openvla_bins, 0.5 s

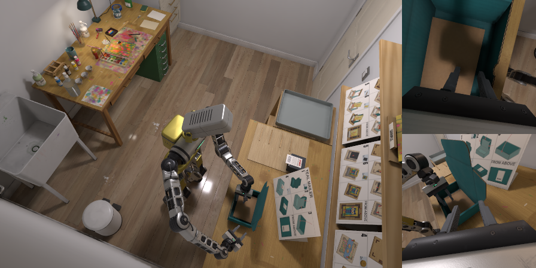R 239 574 1431, 64 -27 72, 67 66 -34, 44. L 273 458 1672, -12 76 64, -94 -30 18, 41. Base. Camera 2499, 6 -50 -86

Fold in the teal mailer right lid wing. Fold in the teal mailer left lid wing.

141 131 129 128 128 128 102 150 69 90 97 122 110 94 128 128 128
